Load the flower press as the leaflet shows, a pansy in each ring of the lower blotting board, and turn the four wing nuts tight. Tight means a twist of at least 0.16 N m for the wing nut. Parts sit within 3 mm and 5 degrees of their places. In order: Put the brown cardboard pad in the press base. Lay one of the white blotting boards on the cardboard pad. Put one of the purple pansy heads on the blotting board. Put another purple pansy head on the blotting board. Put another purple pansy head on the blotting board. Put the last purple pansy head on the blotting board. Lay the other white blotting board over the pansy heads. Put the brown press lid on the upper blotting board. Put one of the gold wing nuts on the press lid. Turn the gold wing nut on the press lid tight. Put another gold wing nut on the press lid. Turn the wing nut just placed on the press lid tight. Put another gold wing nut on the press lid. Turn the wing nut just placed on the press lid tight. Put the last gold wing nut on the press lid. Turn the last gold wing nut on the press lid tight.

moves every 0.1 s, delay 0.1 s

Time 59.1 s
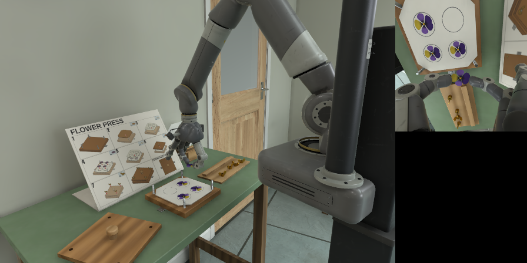C516 R488602479500600500434500575033t500470658i530616664m500526660r470615665e538457440

R468512464500488500500
R471515466499489501500
R474516470499490501500
R480516478500492500500
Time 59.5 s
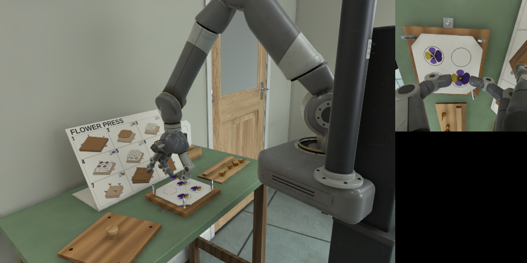C516 R475608463500600500422500562033t500470658i530616664m500526660r470615665e530461437

R489516487500496500500t500502499
R496514495500498501500
R500512499
R501508500m500498500
